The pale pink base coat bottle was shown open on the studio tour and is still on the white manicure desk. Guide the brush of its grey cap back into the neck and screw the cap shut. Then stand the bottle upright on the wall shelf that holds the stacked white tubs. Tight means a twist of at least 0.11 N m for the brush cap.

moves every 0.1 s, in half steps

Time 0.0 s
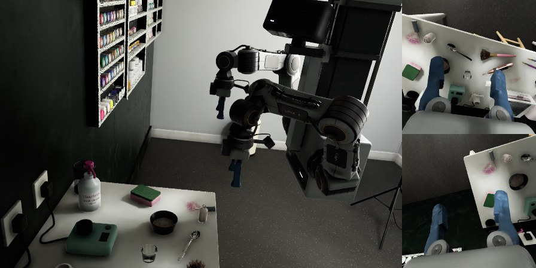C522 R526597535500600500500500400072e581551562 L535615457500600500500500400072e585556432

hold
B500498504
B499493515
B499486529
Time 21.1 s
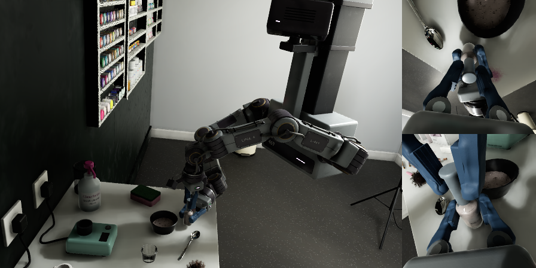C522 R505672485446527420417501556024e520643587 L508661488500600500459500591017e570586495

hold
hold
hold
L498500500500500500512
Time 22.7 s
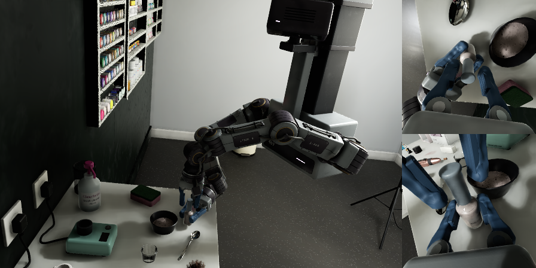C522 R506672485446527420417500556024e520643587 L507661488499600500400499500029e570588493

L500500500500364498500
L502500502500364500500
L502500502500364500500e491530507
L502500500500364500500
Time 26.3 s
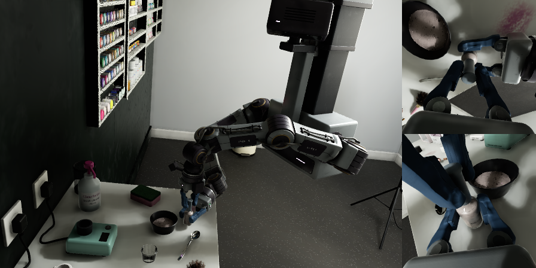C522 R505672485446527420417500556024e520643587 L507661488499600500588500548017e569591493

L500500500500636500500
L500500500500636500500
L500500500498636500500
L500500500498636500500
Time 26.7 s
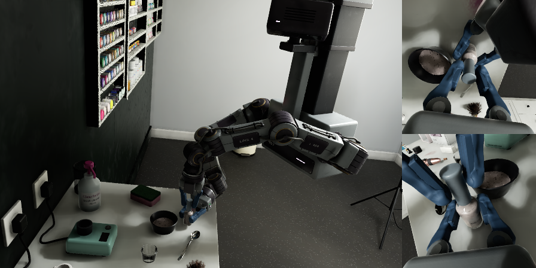C522 R505672485446527420417500556024e520643587 L507661488499600500595501470017e570587493

L500500500498636500500
L500500500498636498500
L500500500498636498500
L500500500498636500500
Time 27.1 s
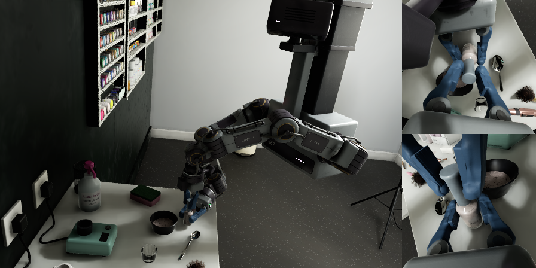C522 R505672485446526420417501556024e520643587 L507661488500600500553500415017e570587494

L500500500498636500500
L500500500498636500500
L500500500498636500500
L498500500498636500500e498504502
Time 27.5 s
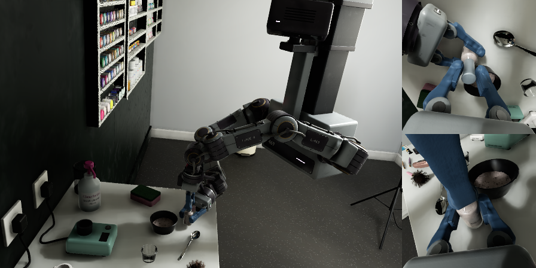C522 R505672485446526420417501556024e520643587 L508662488500600500465500406017e570587495

L498500500498636500500
L498500498498636500500e500498498
L500500498498636500500
L500500498500636500500e502496500
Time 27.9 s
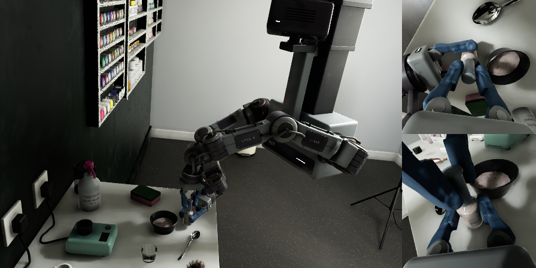C522 R505672485446526420417500556024e520643587 L508662488500600500413500451017e570588495

L500500500500636500500
L498500500500636502500e500500500
L498500500500638502500e500500502
L498500500500638502500
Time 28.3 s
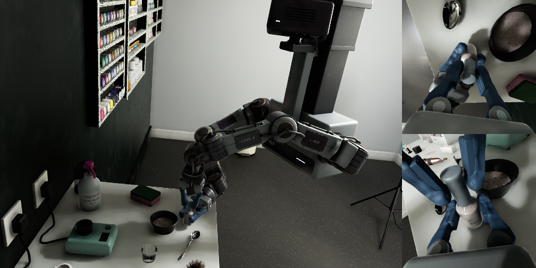C522 R505672485446527420417500556024e520643587 L508662488500600500408500539017e570588495

L498500500500636502500e502496500
L500500500500630502500
L500500500500592500500
L500500500500550500500
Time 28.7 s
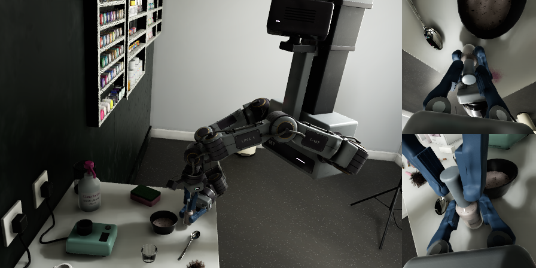C522 R505672485445527421418500557024e520643587 L508662488500600500458500591017e570588496

L500500500500518500500
hold
hold
hold
L500500498500502500519
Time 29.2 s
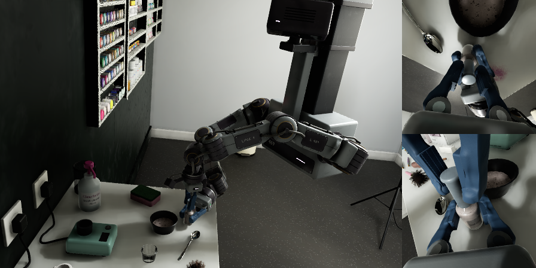C522 R506672485445527421418500557023e520643587 L508662488500600500464500593017e570588496

hold
hold
hold
hold
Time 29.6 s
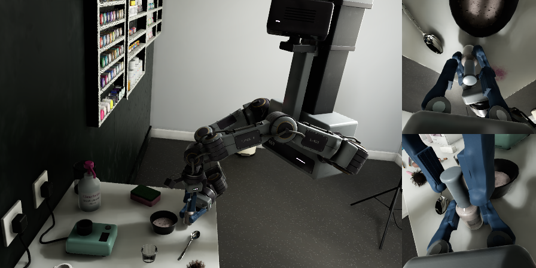C522 R506672485446527420417500556023e520643587 L507662488500600500465500594036e570588495

hold
L500490502
L500474502
R500496502 L502448500500498500500
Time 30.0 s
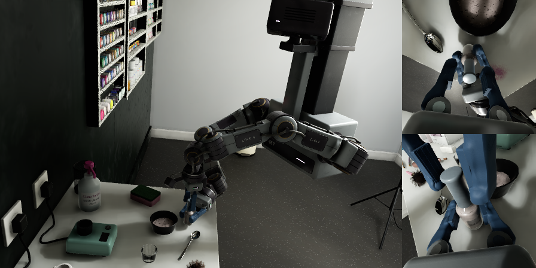C522 R506672485446527420417500556023e520643587 L508660488500600500465500594036e570587496

R503488504 L503424495500494500500
R503474510 L511418492500486500500
R505460520500502500500 L522430487500476500500
R496452541500506500500 L532448483500466498500
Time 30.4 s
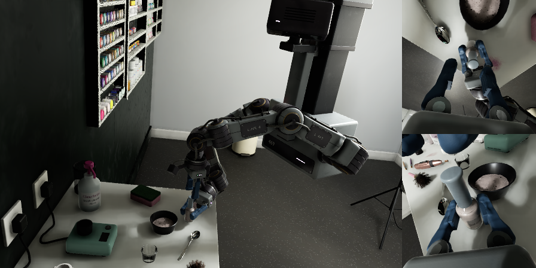C522 R506669486446527420417500556023e519642589 L509649487499600500461500592036e573579495

R483452567500512500500 L537460478500458498500
R469456591500520500500 L539464478500456500500e535446491
R457458607500524500500e491480580 L541466476500454500500
R452462616500528500500 L541466478500456500500
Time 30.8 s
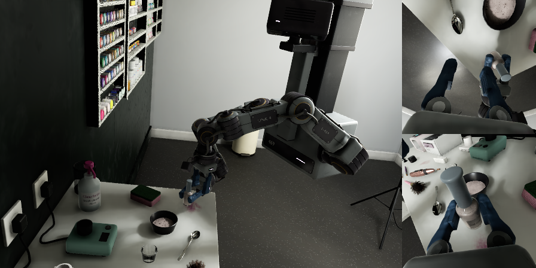C522 R502661501439527426423500564023e516637600 L516641483499600500437500578036e579570494

R449462621500528500500 L541466476500454498500
R447462623500530500500 L539466476500454498500
R447462623500530500500 L539466476500454498500
R447460623500530500500 L539468478500456500500
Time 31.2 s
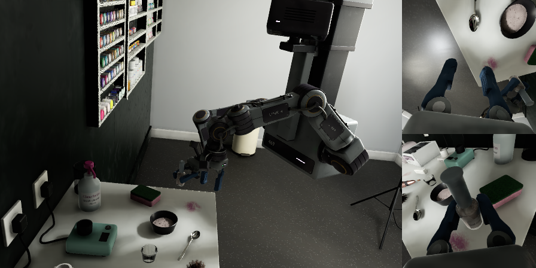C522 R494654521427527437434500576023e517632615 L523635479500600500419500558036e585564493

R449460623500528502500 L539468476500456500500
R447460625500530502500 L535472479500462500500
R449462625500530500500 L526476484500470498500
R447460625500530500500 L517484489500482498500
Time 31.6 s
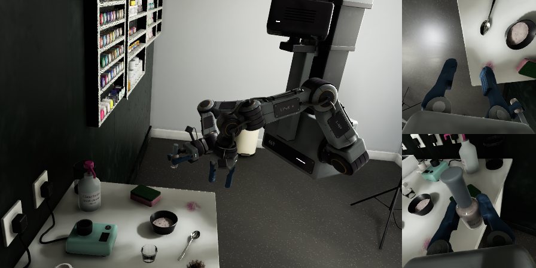C522 R486647542418527450448500585023e522624631 L529630476499600500407499538036e591559491

R449460625500528500500 L507492495500490498500
R449462625500528500500
R451464624500528500500
R451462624500528500500
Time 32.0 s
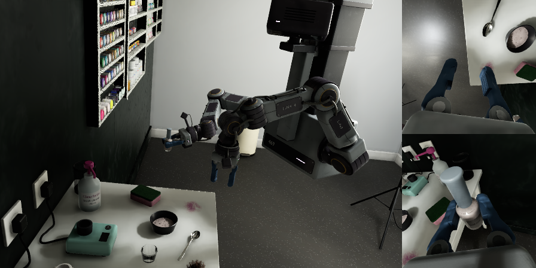C522 R477641563411526464463500593023e532614646 L530629475500600500406500533036e592558491

R453462624500530500500
R454462626500530498500
R453464624500530498500e555472532
R451464624500528500500
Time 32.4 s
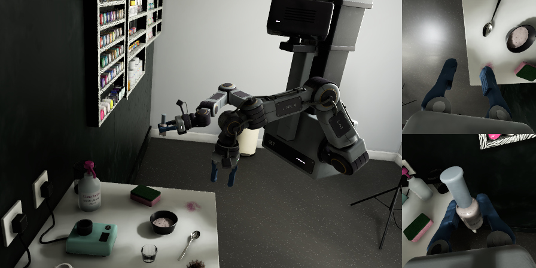C522 R469634584406527479479501598023e544609654 L530629475500600500406500533036e592558491

R453464624502528500500
R456464616502526500500
R462468602500524500500
R469476579500520500500 L500500500
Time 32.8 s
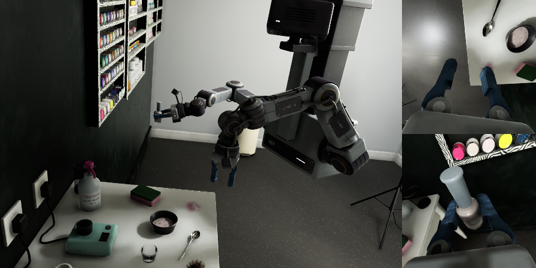C522 R461628605404527494494500600023e551606658 L530629475500600500406500534036e592558491

R478482556500514500500
R487490532
R494494515
R499498504
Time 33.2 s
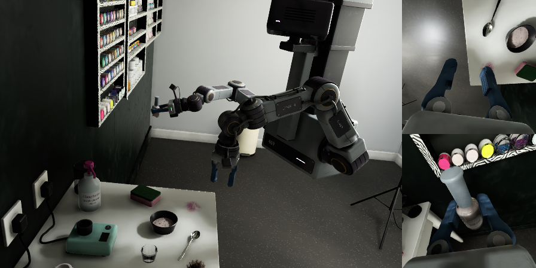C522 R458626612404527500500500600023e553606658 L530629475500600500406500534036e592558491

hold
hold
B500499500
B498496500
B496491500
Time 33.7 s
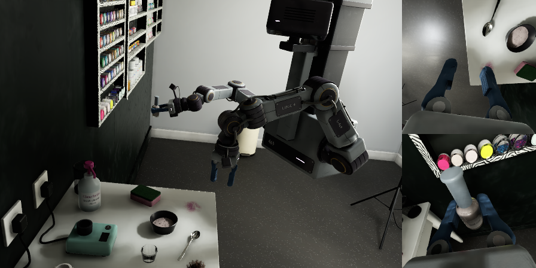C522 R458626613404527500500500600023e552606659 L529629476500600500406500534036e592558492

B493485500
B491480499
B489475499
B487470500
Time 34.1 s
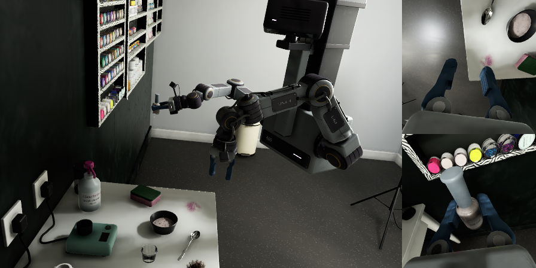C522 R457626621404527500500500600023e552606667 L529629484500600500406500534036e591558500

B485465500
B484461500
B482457499
B480454499
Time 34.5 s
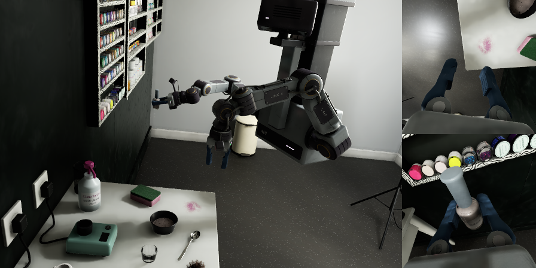C522 R455626641404527500500500600023e550606685 L526629504500600500406500534036e589558518

B478450499
B476446500
B475442500
B474440499
